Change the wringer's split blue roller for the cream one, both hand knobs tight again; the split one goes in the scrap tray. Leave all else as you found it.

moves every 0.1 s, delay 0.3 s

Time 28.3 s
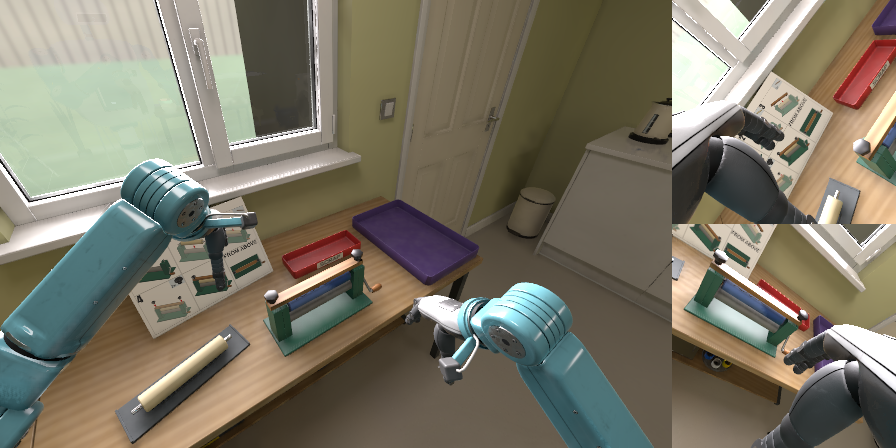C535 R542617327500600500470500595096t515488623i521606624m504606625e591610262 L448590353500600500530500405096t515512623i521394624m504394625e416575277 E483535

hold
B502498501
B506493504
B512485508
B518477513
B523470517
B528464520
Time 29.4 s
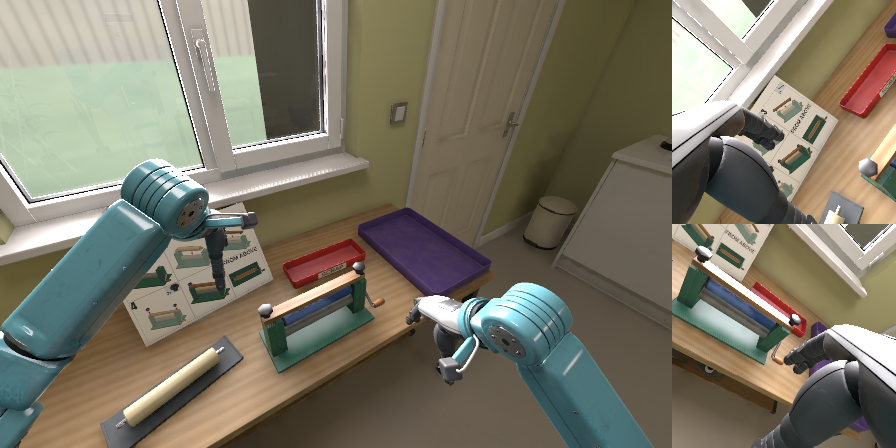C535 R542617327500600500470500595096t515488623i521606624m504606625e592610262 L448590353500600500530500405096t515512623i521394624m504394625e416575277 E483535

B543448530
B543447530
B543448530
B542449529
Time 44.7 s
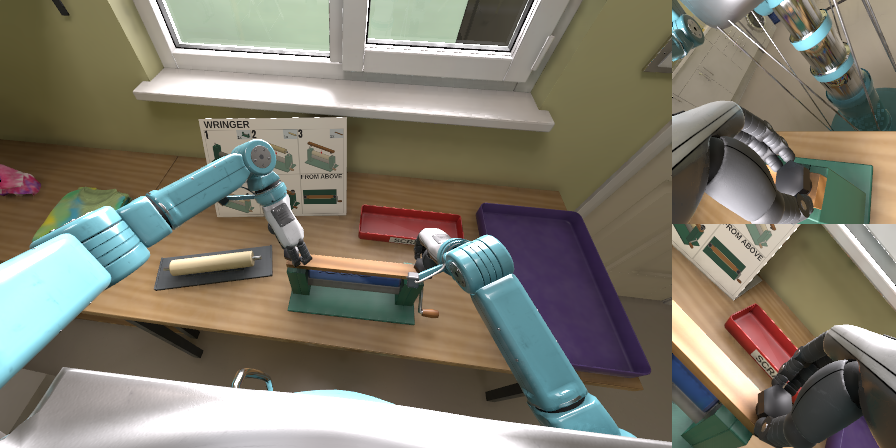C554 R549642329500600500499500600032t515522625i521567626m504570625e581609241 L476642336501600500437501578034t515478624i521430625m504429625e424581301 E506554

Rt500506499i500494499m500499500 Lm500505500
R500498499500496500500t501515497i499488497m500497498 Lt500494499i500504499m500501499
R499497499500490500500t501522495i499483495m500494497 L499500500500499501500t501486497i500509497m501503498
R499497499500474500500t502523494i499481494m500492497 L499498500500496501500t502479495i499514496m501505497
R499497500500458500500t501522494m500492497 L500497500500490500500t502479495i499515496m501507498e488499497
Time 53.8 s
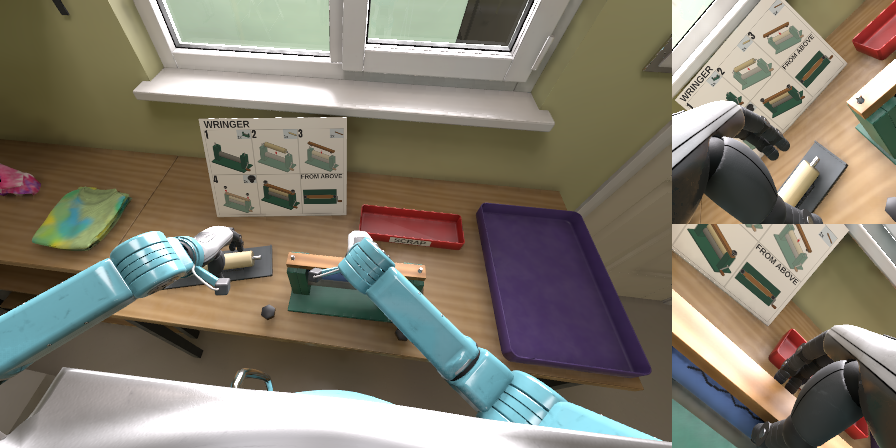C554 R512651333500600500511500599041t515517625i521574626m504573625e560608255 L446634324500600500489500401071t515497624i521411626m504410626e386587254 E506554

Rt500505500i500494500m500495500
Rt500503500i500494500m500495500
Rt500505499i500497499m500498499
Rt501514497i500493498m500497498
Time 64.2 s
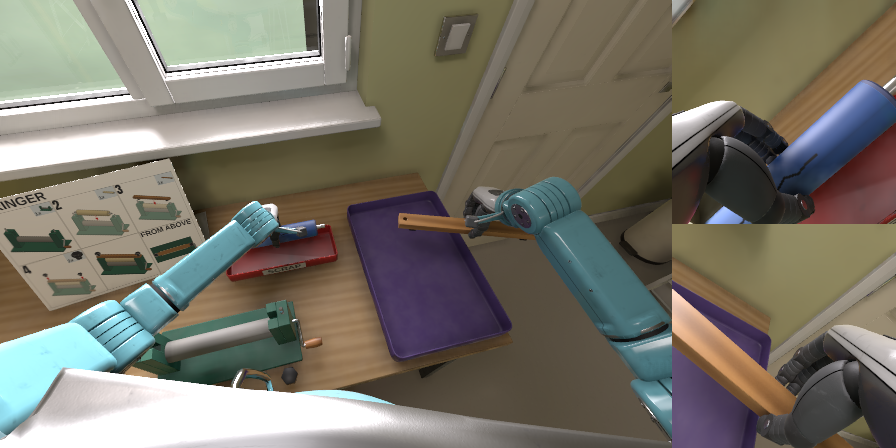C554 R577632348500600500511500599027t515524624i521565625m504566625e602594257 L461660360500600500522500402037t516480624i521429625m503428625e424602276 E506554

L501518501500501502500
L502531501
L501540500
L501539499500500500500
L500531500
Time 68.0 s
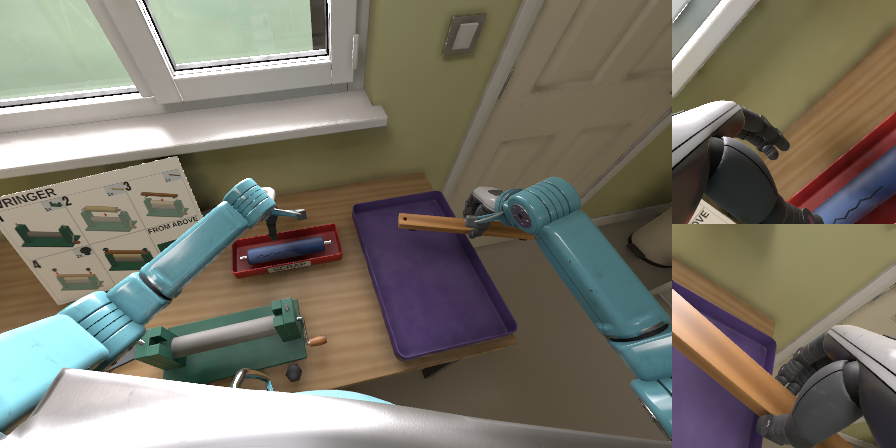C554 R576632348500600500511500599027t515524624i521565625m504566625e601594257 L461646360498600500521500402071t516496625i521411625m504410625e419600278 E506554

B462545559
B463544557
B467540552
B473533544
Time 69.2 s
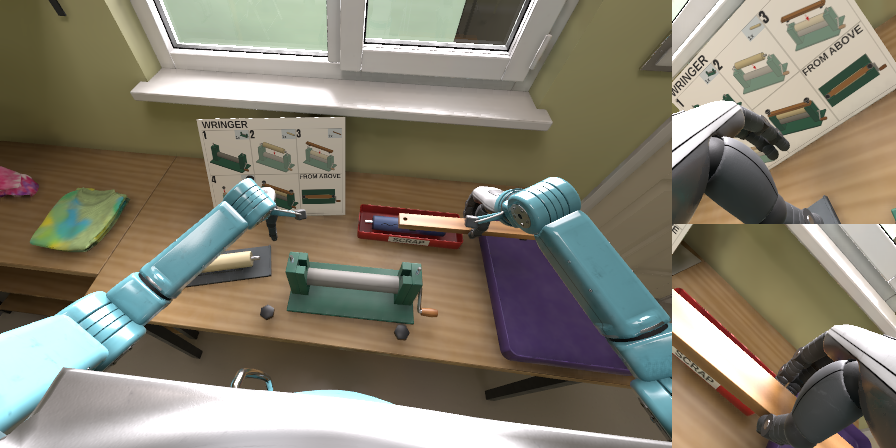C554 R576632348500600500511500599027t515524624i521565625m504566625e601594257 L461646360499600500521500402071t516496625i521411625m504410625e420600278 E506554

hold
hold
hold
L486502497
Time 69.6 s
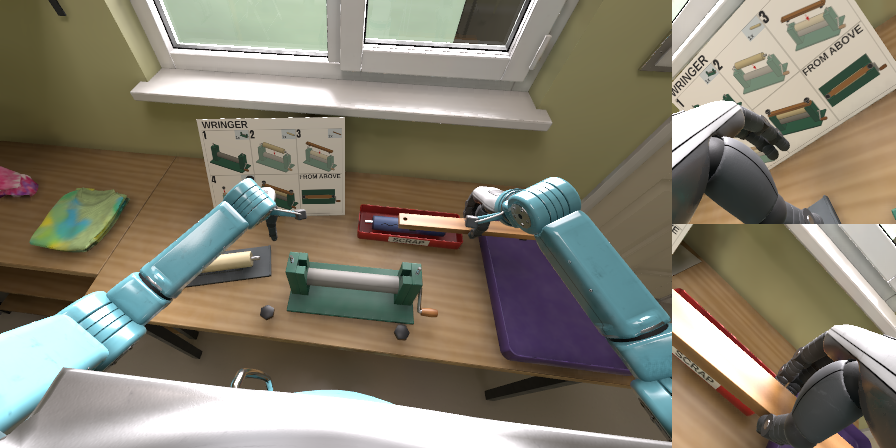C554 R576632348500600500511500599027t515524624i521565625m504566625e602595257 L461646360499600500521500402071t516496625i521411625m504410625e420600279 E506554

L471505494500501500500
L457507490500502499500
L450508489500502499500
L447508489500502500500
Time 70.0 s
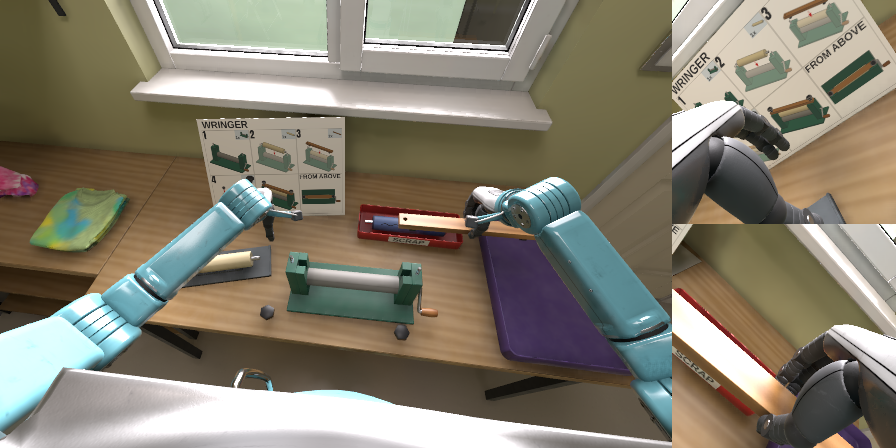C554 R576632348500600500511500599027t515524624i521565625m504566625e602595257 L455647359499600500521500402071t516496625i521411625m504410625e416600276 E506554

L447509489500502500500
L448510488500502499500e464483480
L450514489500502499500e468482482
L457525491500502500500
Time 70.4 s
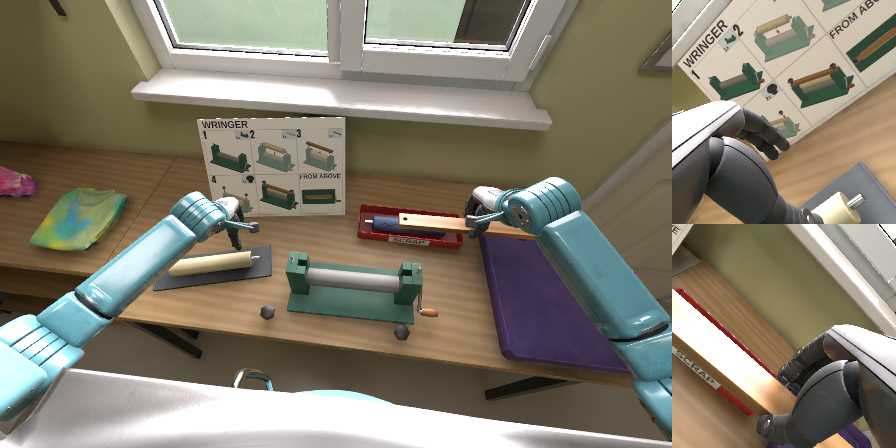C554 R577632348500600500511500599027t515524624i521565625m504566625e602595257 L434650354499600500518500402071t516496625i521411625m504410625e401596267 E506554

L467534493
L481534496
L492528498
L498516499
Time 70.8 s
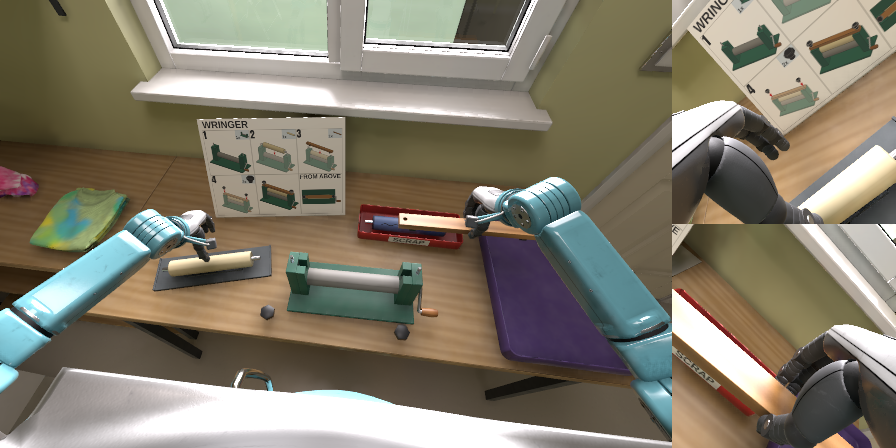C554 R577632348500600500511500599027t515524624i521565625m504566625e602595257 L416660350500600500515500401071t516496625i521411625m504410625e392591262 E506554

hold
hold
hold
L500500500
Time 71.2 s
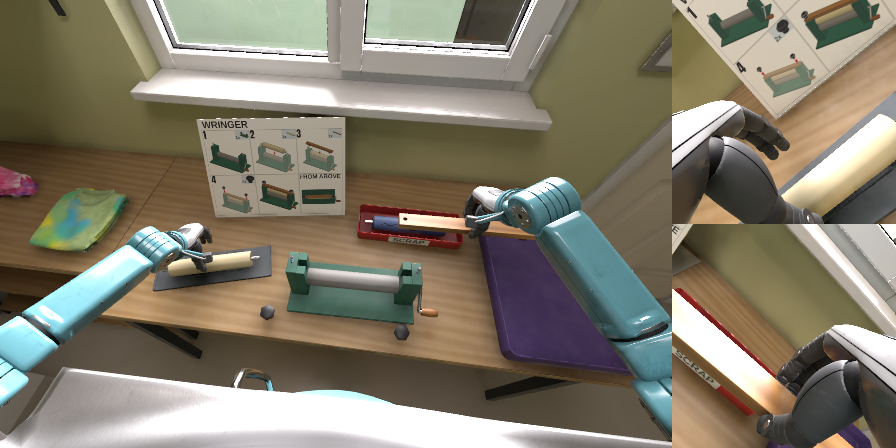C554 R577632348500600500511500599027t515524624i521565625m504566625e602595257 L414667350500600500515500401071t516496625i521411625m504410625e394593261 E506554

L500502500t499498500i500502500m500503500
L499511500t499496500i500505500m500505500
L499521501500501499500m500505500
L499528501t500496500i500505500m500505500
L499528501t500497500i500505500m500505500
L500522500t500496500i500505500m500505500
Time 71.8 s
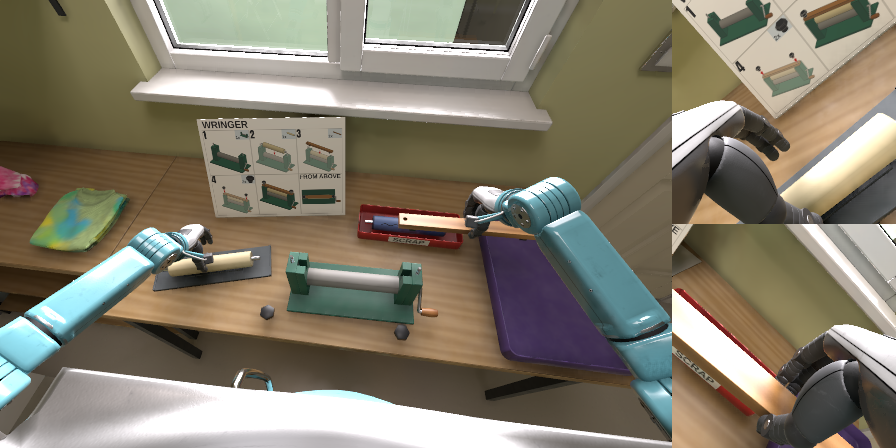C554 R577632348500600500511500599027t515524624i521565625m504566625e602595257 L414670350500600500515500401066t515494625i521414625m504413625e396594262 E506554

L500513500i500505500m500505500
L500506500t500496500i500505500m500505500
Lt500496500i500505500m500505500
Lt500496500i500505500m500505500
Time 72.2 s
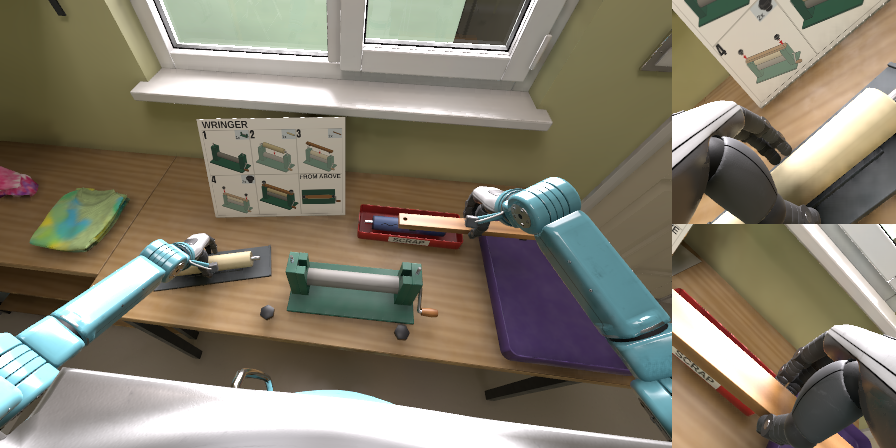C554 R577632348500600500511500599027t515524624i521565625m504566625e602594257 L414680350501600500514500401056t515490625i521420625m504419625e401597264 E506554

Lt500496500i500505500m500505500
Lt500496500i500505500m500505500
Lt500495500i500505500m500505500
Lt500495500i500501500m500502500
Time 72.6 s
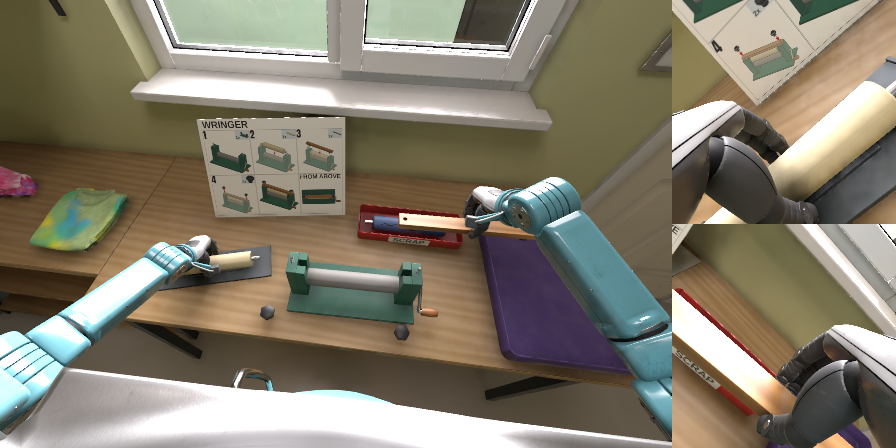C554 R577632348500600500511500599027t515524624i521565625m504566625e602595257 L414681350501600500514500401046t515486625i521425626m504425625e402597264 E506554

Lt500499500i500502500m500501500
Lt501491499i500506499m500502499
Lt501483497i499512497m500505498
Lt502478495i499515496m500507498
Lm500507498
L500498500t502478495i500516496m500509498
L500494500
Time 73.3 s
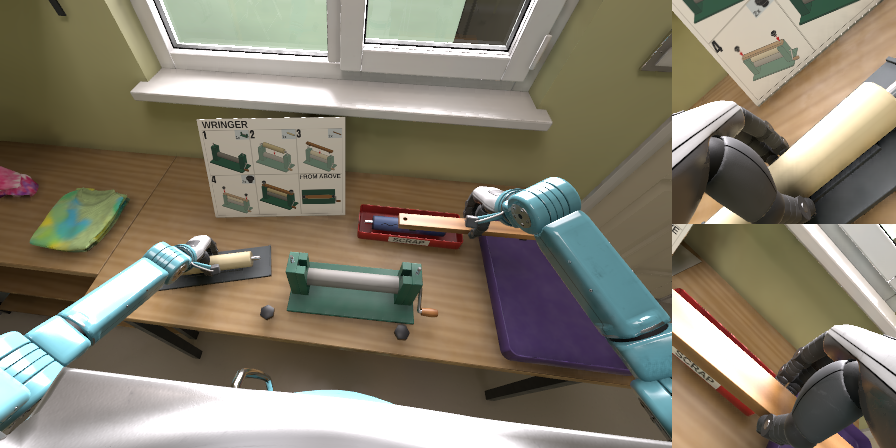C554 R577632348500600500511500599027t515524624i521565625m504566625e602594257 L414681350501600500514500401038t515481625i521429625m504429625e402597264 E506554

L500490500
L500485500
L500480500
L501473500
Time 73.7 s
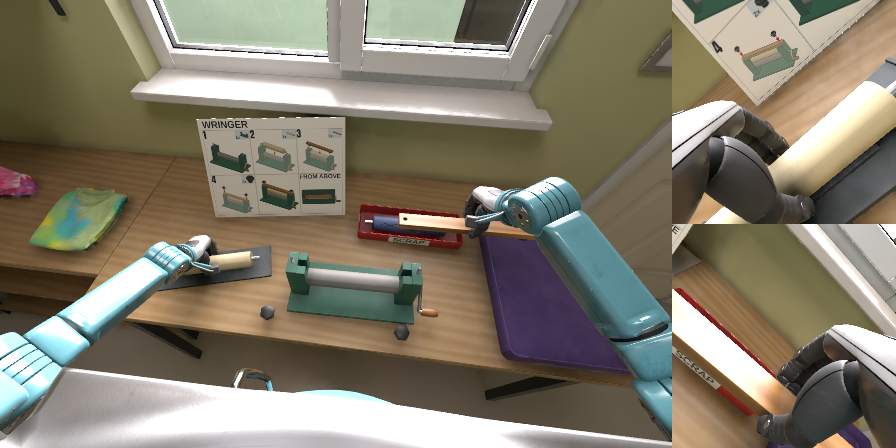C554 R577632348500600500511500599027t515524624i521565625m504566625e602594257 L414680350501600500514500401037t515481625i522430625m504429625e401597264 E506554

L507469498500502500500
L514468494500505500500
L521464491500507500500
L525458489500508500500e483485496
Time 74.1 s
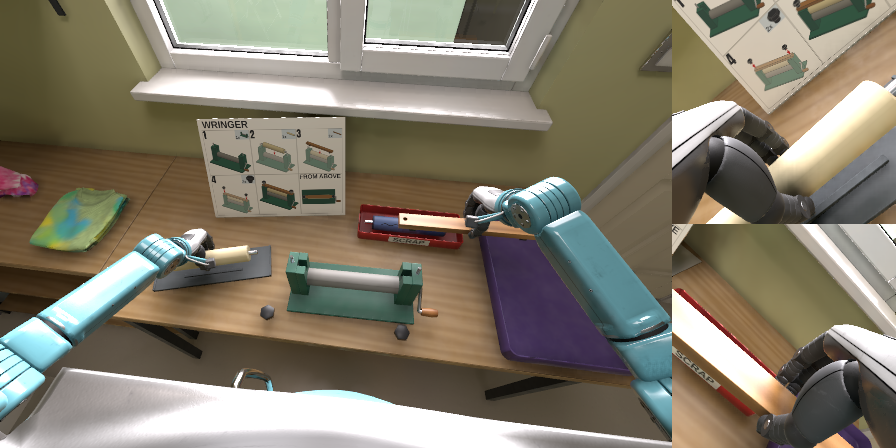C554 R577632348500600500511500599027t515524624i521565625m504566625e602594257 L415670349500600500513500401037t515481625i522430625m504429625e396594261 E506554

L528454489500508500500e483484499
L529455489499508500500
L532458489499509499500
L536460489500509499500
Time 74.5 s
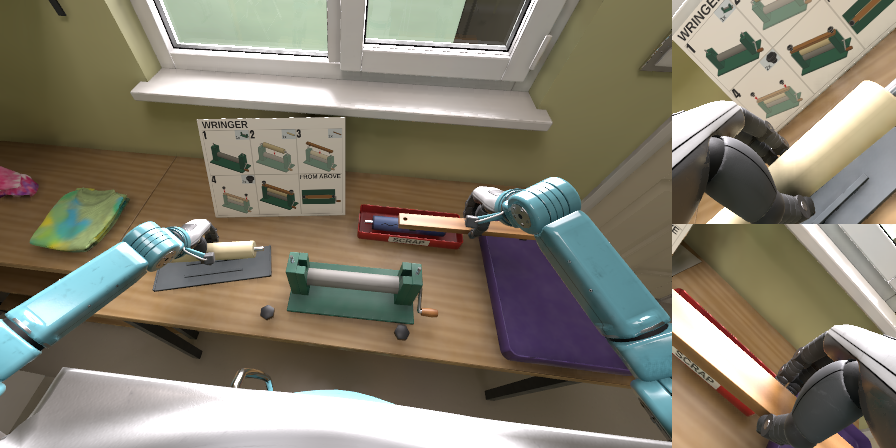C554 R577632348500600500511500599027t515524624i521565625m504566625e602595257 L425654346500600501503501400037t515481625i522430626m504429625e389589259 E506554

L541467490500507500500
L547475491500504500500
L551484493500502500500
L552491493
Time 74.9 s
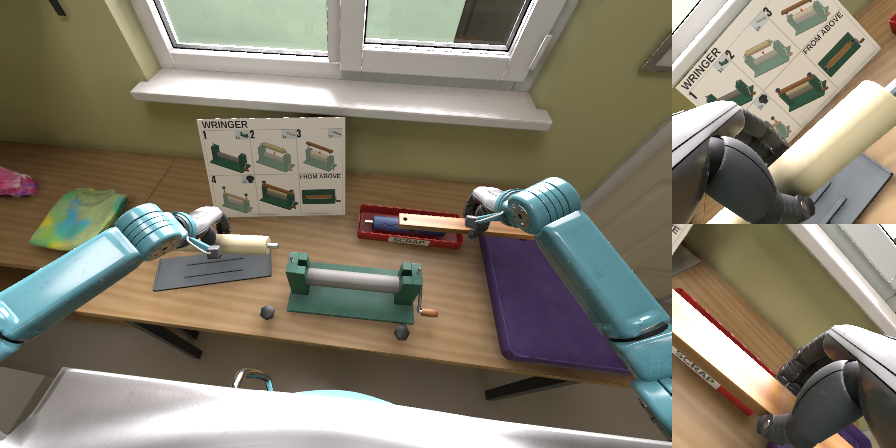C554 R577632348500600500511500599027t515524624i521565625m504566625e602595257 L439638341500600500491500400037t515481625i522430626m504429625e388587261 E506554

L553496494
L554497494e539519516
L554498494e541516516
L553498495e542514514
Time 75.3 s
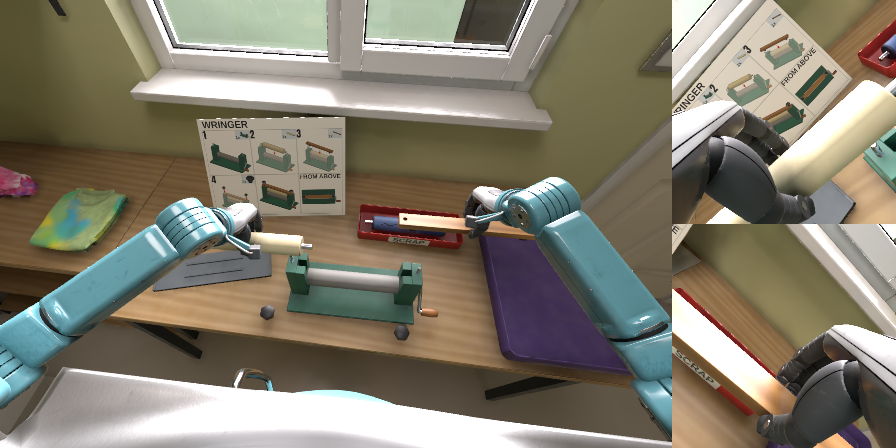C554 R577632348500600500511500599027t515524624i521565625m504566625e602595257 L461634338500600500490500401037t515481625i522430626m504429625e402596267 E506554

L553499494e544512512
L554499494e545509511
L554498494e546506510
L552499494e545504509
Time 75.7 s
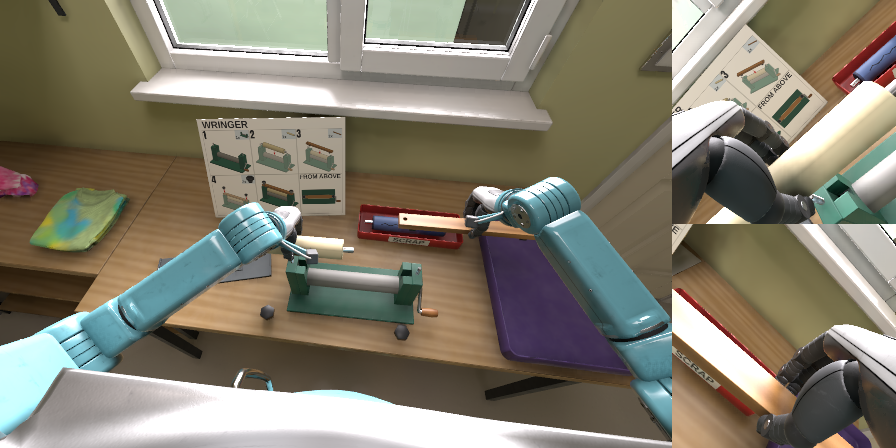C554 R577632348500600500511500599027t515524624i521565625m504566625e602594257 L483634336500600500490500401037t515481625i522430626m504429625e419602273 E506554

L547506494e540503505
L540514496e533502501
L526520497e520501497
L512521498500501499500
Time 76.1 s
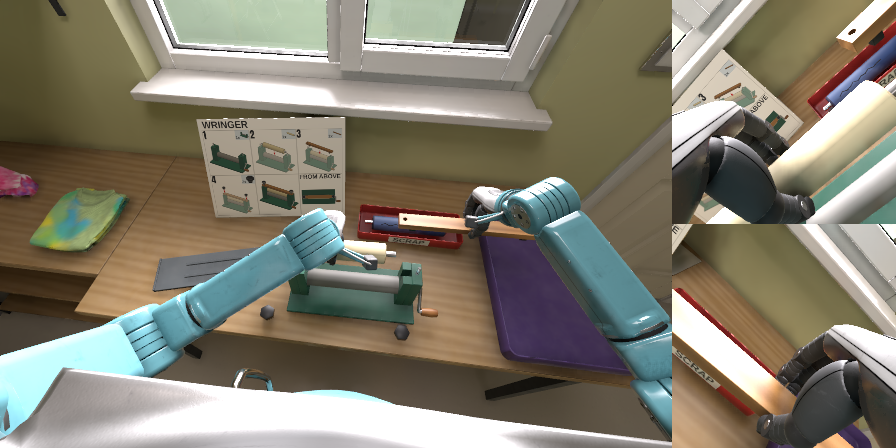C554 R576632348500600500511500599027t515524624i521565625m504566625e602595257 L504635334500600500490500401037t515481625i522430626m504429625e438604277 E506554

L502514499
hold
L500499500
hold
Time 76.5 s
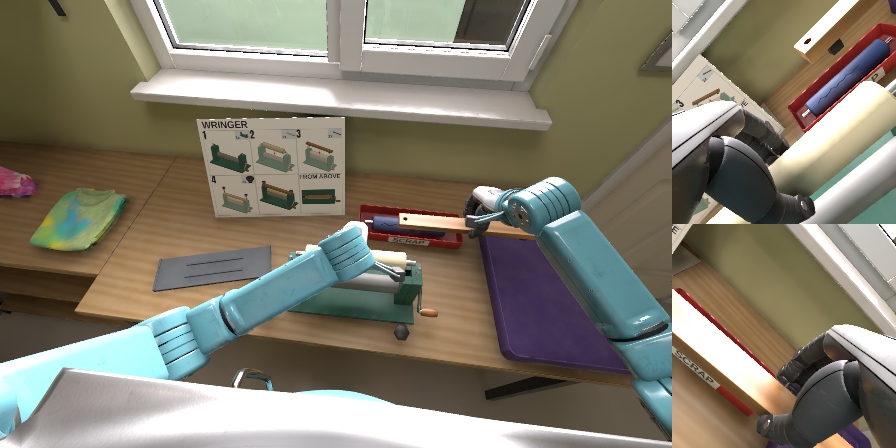C554 R577632348500600500511500599027t515524624i521565625m504566625e602594257 L512644333500600500489500401037t515481625i522430626m504429625e443605275 E506554

hold
L500510500500500501500
L500522500
L500529499500500501500
L500528500
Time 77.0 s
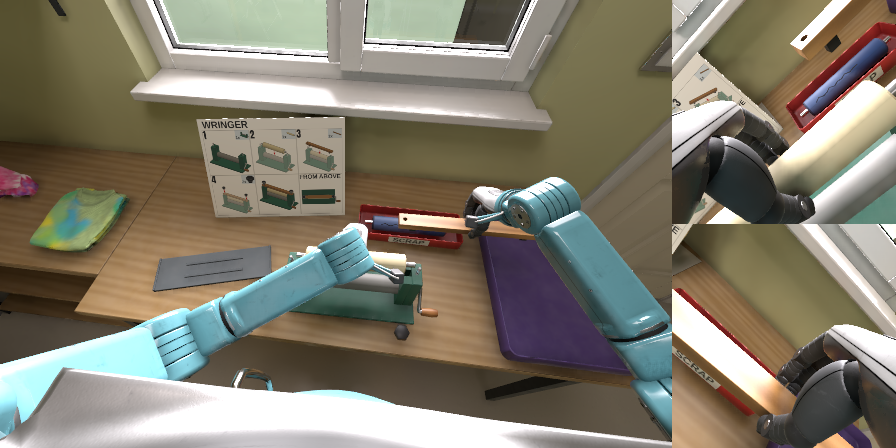C554 R577632348500600500511500599027t515524624i521565625m504566625e602595257 L512644333501600500489500401037t515481625i522430626m504429625e443605275 E506554

L500525500
L500519499
L500510499
Lt500478495
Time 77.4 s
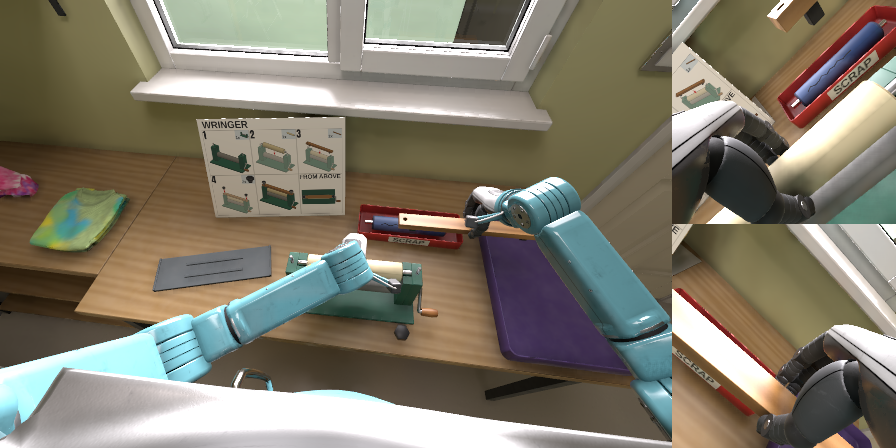C554 R577632348500600500511500599027t515524624i521565625m504566625e602595257 L512656333499600500489500401037t515481625i522430626m504429625e445606273 E506554

hold
L500500500
hold
L500501500t500489498i499508498m500504498
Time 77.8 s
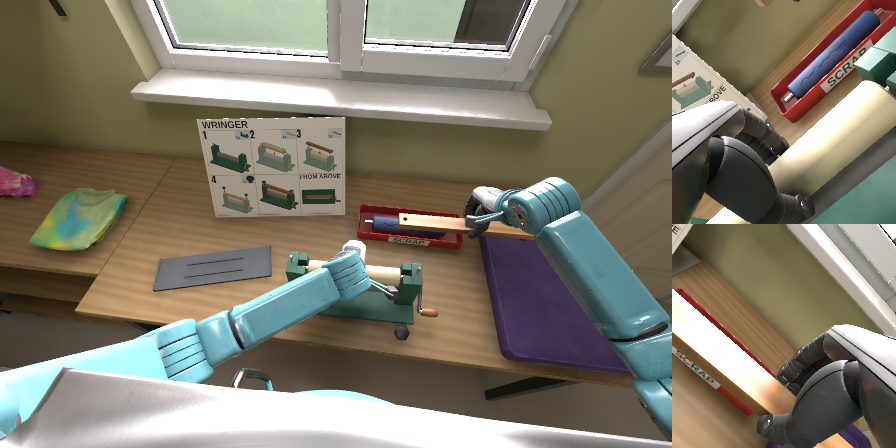C554 R577632348500600500511500599027t515524624i521565625m504566625e602595257 L512660333499600500489500401038t515482624i521430625m504429625e445606272 E506554

L500500500t501500500i500501500m500501500
Lt500501500i500499500m500499500
Lt500501500i500498500m500498500
Lt500501500i500498500m500497500
L500499500t500502500i500497500m500497500
L500496500t500508500i500490500m500491500
L499492500t500510500i500488500m500488500
L499485500t500506500e497498505
L500477500e497497507
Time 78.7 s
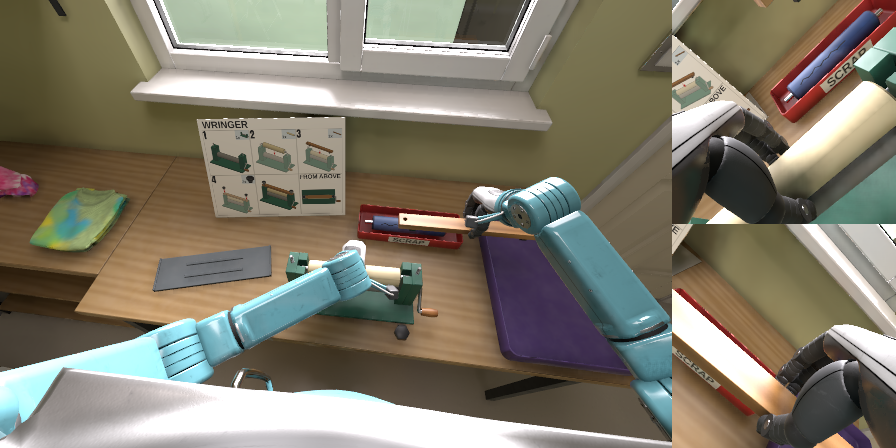C554 R577632348500600500511500599027t515524624i521565625m504566625e602595257 L512659333499600500489500401047t515486625i521425626m504424625e445606272 E506554

R493500498 L500471500
R481500495 L499468500
R467501492 L492465499
R457501491 L481462498
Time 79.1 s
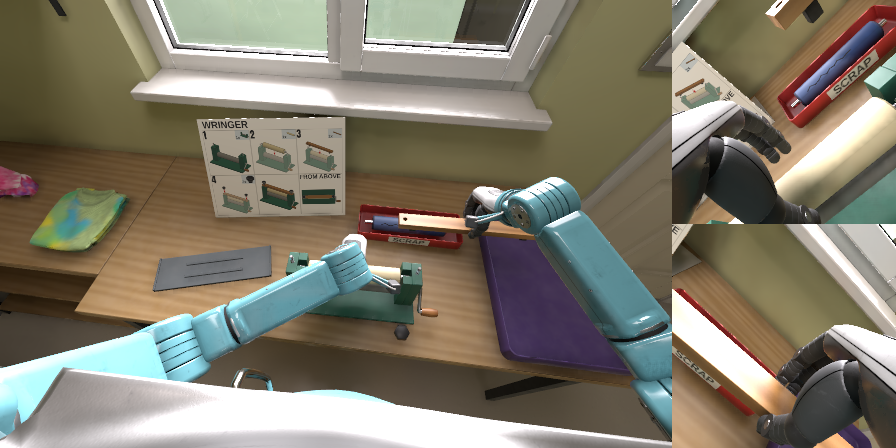C554 R576632348500600500511500599027t515524624i521565625m504566625e602595257 L512651333499600500489500401062t515492625i521415626m504415625e444605274 E506554

R452501490 L468468496
R451501489 L456481494
R450501488 L449493493e454498490
R450502488m501493498 L447499492499499500500e450496487
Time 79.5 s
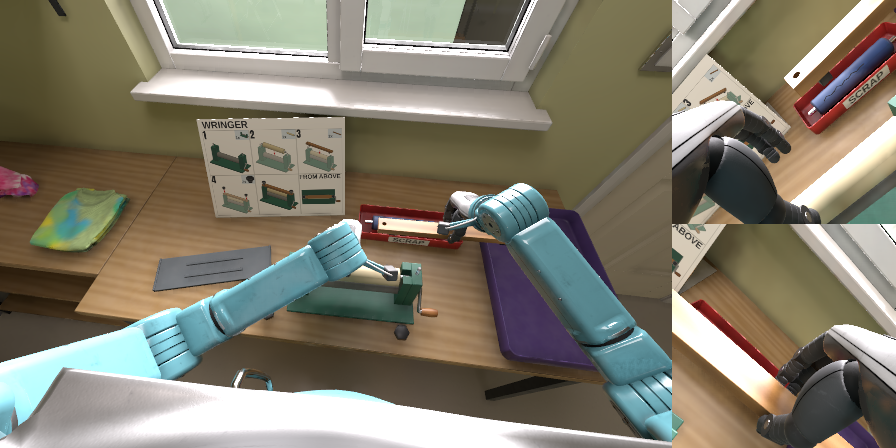C554 R560633344500600500511500599027t515524624i521565625m504566625e594599258 L504636332500600500489500401062t515492625i521415626m504414625e437605275 E506554

R450502488 L447500493e451493484
R450502488 L448501493e451489482
R450501488501499501500 L448500493500500500500
R450501488 L447501493
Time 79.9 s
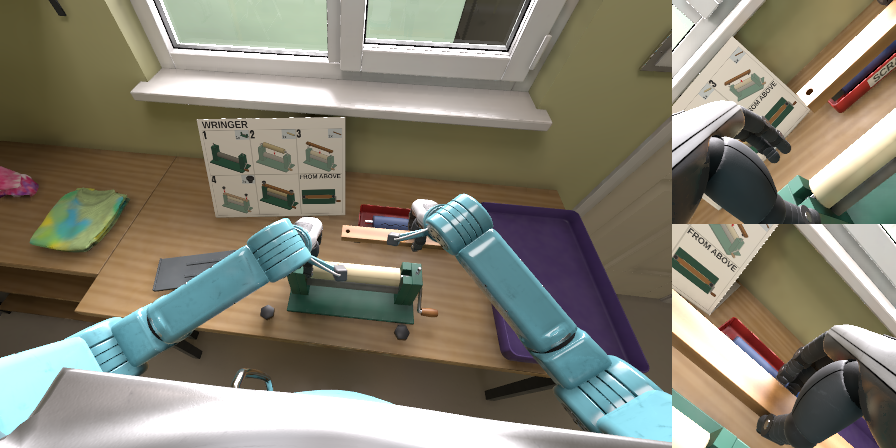C554 R539633339500600500511500599027t515524624i521565625m504566625e581603260 L483634329500600500490500401062t515492625i521415626m504414625e418603270 E506554

R454504489 L448501493
R461510491 L450500493
R473515494 L456500494
R487519497e494501498 L466500496
